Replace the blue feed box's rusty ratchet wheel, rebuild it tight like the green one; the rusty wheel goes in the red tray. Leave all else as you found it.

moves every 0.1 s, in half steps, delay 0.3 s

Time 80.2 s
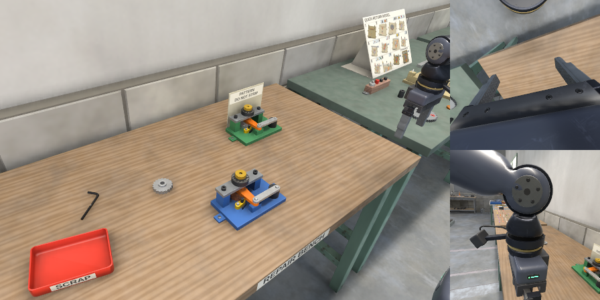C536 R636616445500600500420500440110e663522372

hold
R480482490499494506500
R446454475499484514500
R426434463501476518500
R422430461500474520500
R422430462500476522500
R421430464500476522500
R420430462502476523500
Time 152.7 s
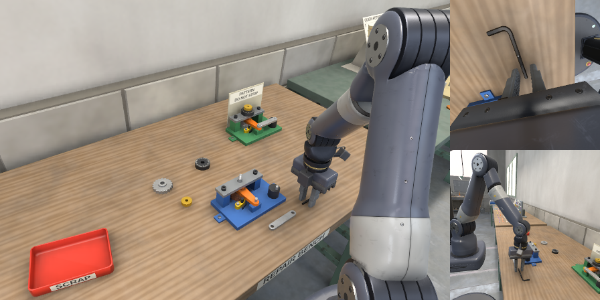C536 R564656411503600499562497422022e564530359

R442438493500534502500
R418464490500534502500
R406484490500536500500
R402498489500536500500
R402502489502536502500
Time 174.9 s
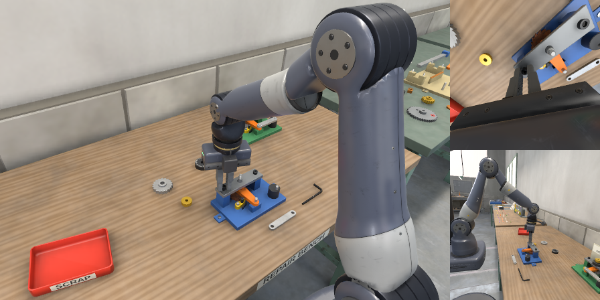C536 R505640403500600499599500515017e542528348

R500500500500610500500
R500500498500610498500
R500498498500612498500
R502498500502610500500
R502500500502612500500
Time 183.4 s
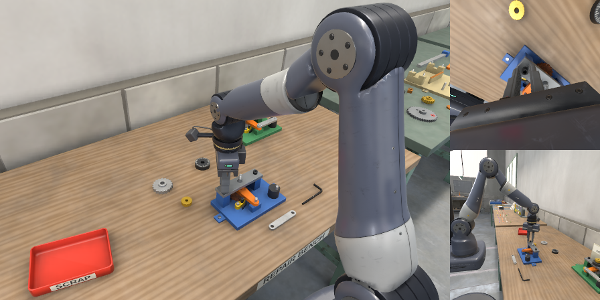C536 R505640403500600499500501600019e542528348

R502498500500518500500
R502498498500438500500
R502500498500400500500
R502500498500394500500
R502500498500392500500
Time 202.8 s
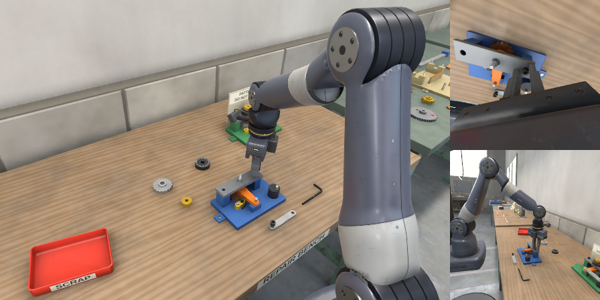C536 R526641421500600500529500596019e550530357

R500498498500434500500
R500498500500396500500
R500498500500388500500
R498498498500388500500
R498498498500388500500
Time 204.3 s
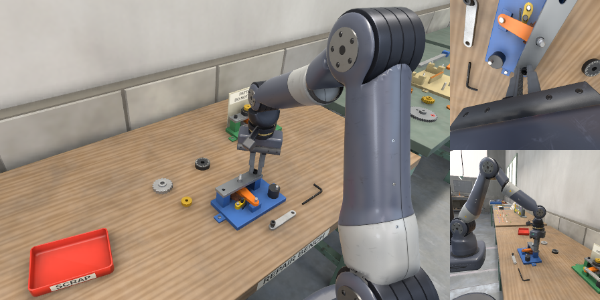C536 R526641421500600501400500504011e550530357

R501498496498390500500
R501498496498390500500
R503498496498388500500
R503498496500390500500
R503498496500390500500
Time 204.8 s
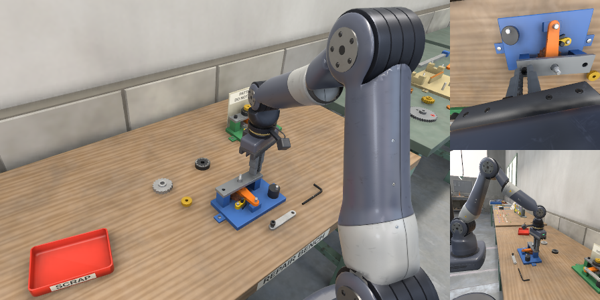C536 R526641421500600500446500416011e550530357

R503498496498388500500
R503498496498388500500
R502498498500388500500
R502498498500388500500
R502498498500390500500
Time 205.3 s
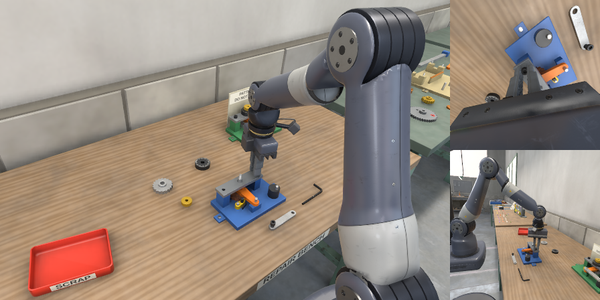C536 R526641421500600500536500407011e550530357

R502498498500388500500
R502498500500398500500
R502498500500436500500
R500498500500476500500
hold
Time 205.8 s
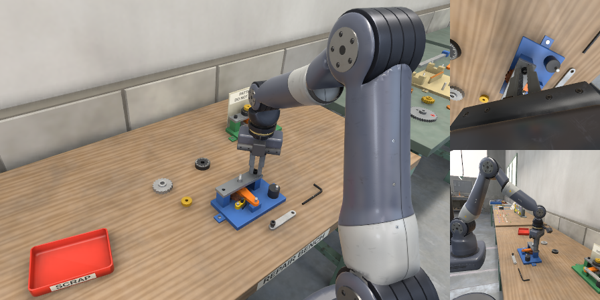C536 R526641421500600500600500494011e550530357

hold
R500498500500544500510
R500498500500588500507
R502500498500602500500
R502500498500604500500
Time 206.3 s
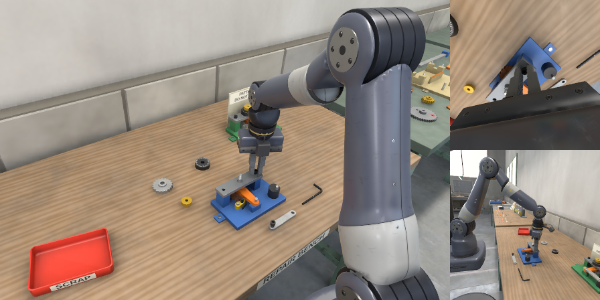C536 R526640421500600500600500509011e550530357

R500498498500604500500
R500498498500604498500
R500500498500602498500
R502500500500602500500
R502500500500604500500
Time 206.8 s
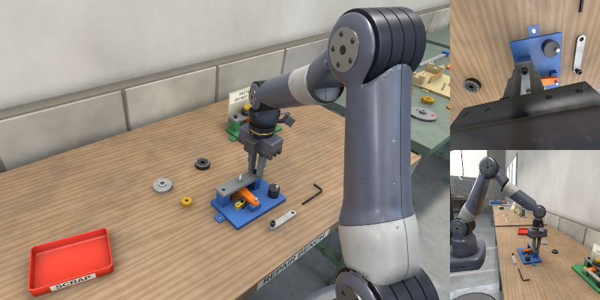C536 R526640421500600500572500430018e550530357

R500498498500604500500
R500498498500602500500
R500498500500604500500
R502500500500602500500
R502500498500604500500
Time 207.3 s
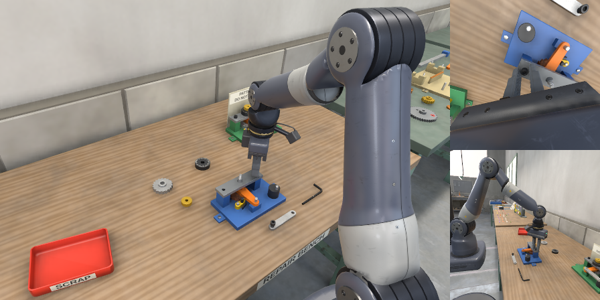C536 R526640420500600500473500404018e550530357

R500500498502604500500
R500498500502604500500
R500498498500602500500
R502500498500604500500
R502500500500604500500
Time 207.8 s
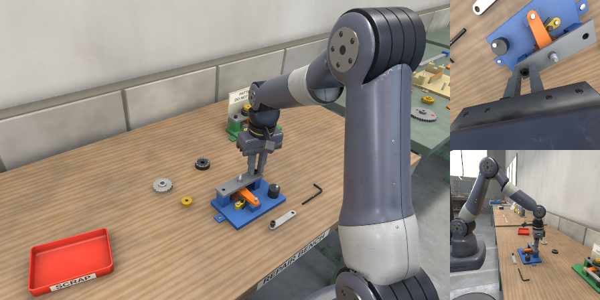C536 R526641421500600500405500469018e550530357

R500498500500604500500
R500498498500604500500
R500500498500602500500
R502500500500604500500
R502498500500606500500
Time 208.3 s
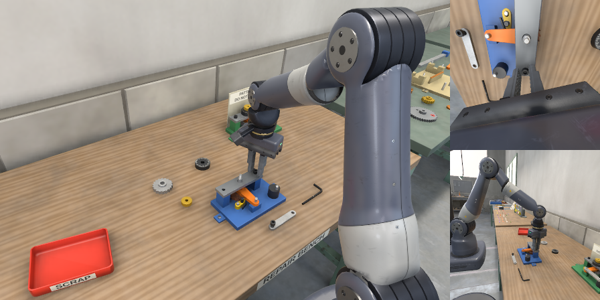C536 R526640421500600500415500553018e550530357

R500498498502604500500
R500498498502602500500
R500500498500604500500
R502500500500604500500
R502500500500604500500
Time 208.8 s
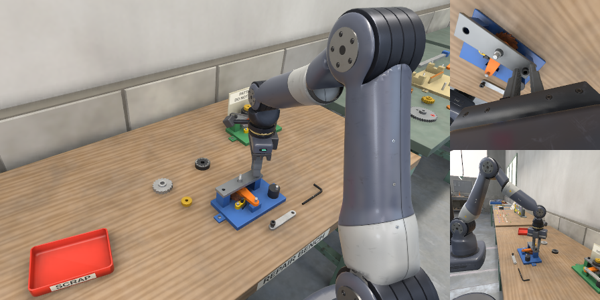C536 R526640420500600500506500600018e550530357

R500498500500588500482
R500498498500514500500
R500498498500434500500
R500498498500396500500
R500498498500388500500
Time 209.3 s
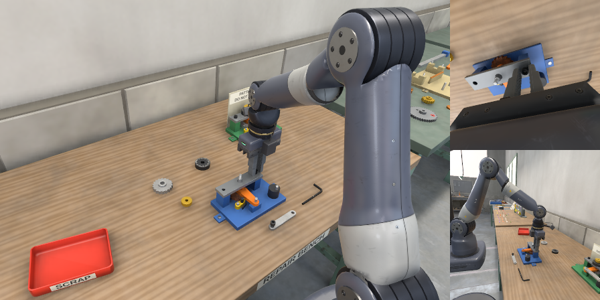C536 R526640421500600500579500562013e550530357

R500498498500386500500
R500500498500390500500
R500500498500390500500
R500500498500390500500
R500500498500390500500
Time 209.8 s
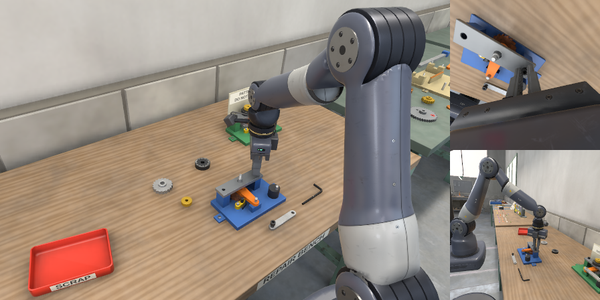C536 R526640421500600500504500600012e550530357

R500498498498390500500
R501498496498388500500
R501498496500388500500
R501498496500388500500
R501498496498390500500
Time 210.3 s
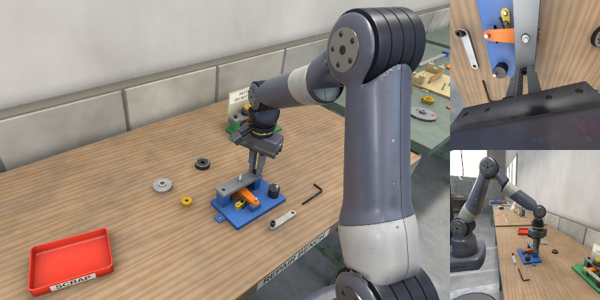C536 R526640421500600500416500554012e550530357

R501500496498390500500
R501500496498388500500
R501500496498390500500
R501500496498388500500
R501500496500388500500
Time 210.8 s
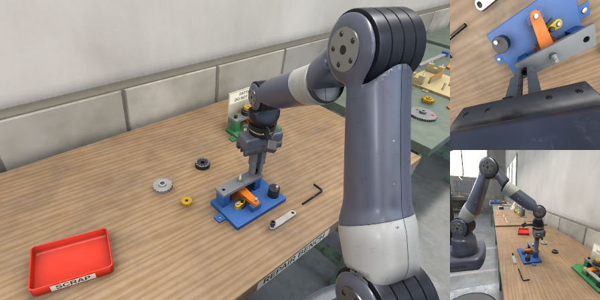C536 R526640421500600501416500446012e550530357

R501500496500390500500
R501500496498388500500
R502498498498388500500
R502498498500390500500
R502498498500390500500
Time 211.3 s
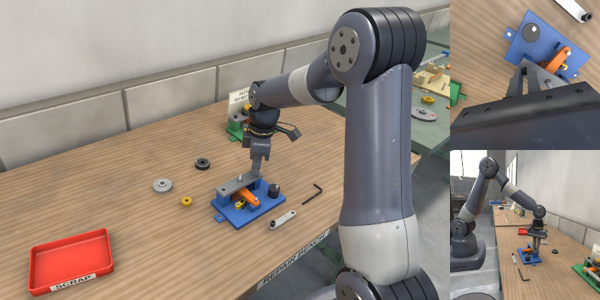C536 R526640421500600500505500400012e550530357

R500500498500388500500
R500500498500388500500
R500500498500388500500
R500500498500396500500
R500500498500436500500
